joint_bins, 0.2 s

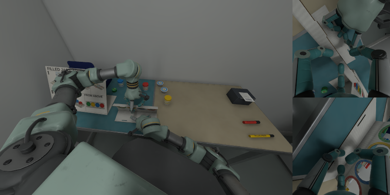R joints 43 -3 -79 107 49 -98 89, 373 223 11, 38 52 -77, 70 38 61, 11, tips 0 4 144, 16 10 108, -16 9 109. L joints 73 55 -71 118 136 -124 126, 390 260 116, -16 -6 -99, -92 -34 17, 43, tips 0 30 133, 25 -15 132, -25 -15 132. Torso joints 348. Base. Head 26 46. Camera 94 36 584, 62 31 -72, 44 -90 0

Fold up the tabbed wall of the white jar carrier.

128 128 128 128 128 128 128 60 128 128 128 128 128 128 128 128 128 126 128 128 129 125 130 127 80 128 128 128 128 128 128 128 128 128 128 128 128 128 128 128
